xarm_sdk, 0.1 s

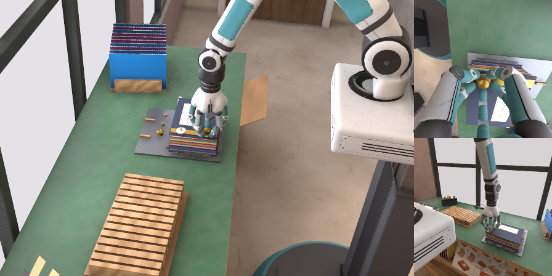R 505 -29 97, 0 0 -100, 73 -69 0, 31, tips 0 -23 146, 23 -7 146, 14 20 147, -14 19 146, -22 -7 147. Base. Camera 323 1270 1076, 11 -78 -61, -98 -18 6
arm.set_servo_cartesian([504.6, -29.0, 96.7, -179.8, -0.1, 46.7])
arm.set_gripper_position(169)
arm.move_thumb(0.0, -23.3, 146.2)
arm.move_index(23.0, -7.2, 146.5)
arm.move_middle(14.1, 19.7, 146.8)
arm.move_ring(-13.9, 19.0, 146.3)
arm.move_little(-22.4, -7.4, 146.8)
base.move(0.0, 0.0, 0.0)

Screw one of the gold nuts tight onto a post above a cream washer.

arm.set_servo_cartesian([504.7, -29.2, 96.8, -179.8, 0.0, 72.8])
arm.move_thumb(0.0, -23.4, 146.2)
arm.move_index(23.0, -7.0, 146.7)
arm.move_middle(14.2, 19.5, 146.9)
arm.move_ring(-13.5, 18.6, 146.2)
arm.move_little(-22.2, -7.2, 146.4)
